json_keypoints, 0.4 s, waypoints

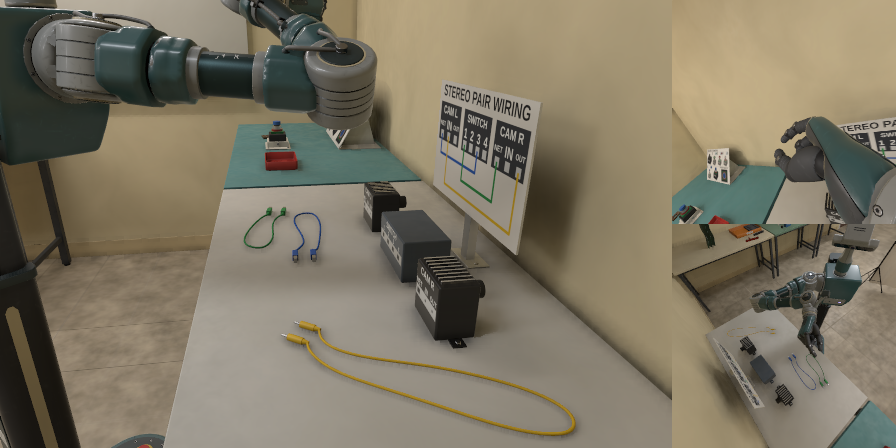R 549 -109 503, 69 61 -39, 72 -64 27, 0, tips 24 53 118, 21 87 126, 5 40 64, -10 38 58, -21 38 54. Base. Camera -256 -862 463, 72 59 -37, 64 -77 0
{"arm": {"points": [466.3, -182.0, 549.4, 542.1, -102.8, 499.8, 556.5, -115.6, 505.2], "thumb": [24.1, 53.4, 118.3], "index": [21.0, 86.5, 125.7], "middle": [5.0, 40.3, 64.1], "ring": [-9.7, 37.6, 58.5], "little": [-21.3, 37.8, 54.4]}, "base": [0.0, 0.0, 0.000]}

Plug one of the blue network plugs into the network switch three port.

{"arm": {"points": [526.8, -144.4, 535.2, 592.6, -62.9, 475.8, 607.8, -69.6, 486.9], "thumb": [24.3, 53.2, 117.9], "index": [21.0, 86.3, 125.8], "middle": [5.0, 40.0, 64.5], "ring": [-10.3, 37.1, 59.2], "little": [-20.4, 37.4, 54.9]}}
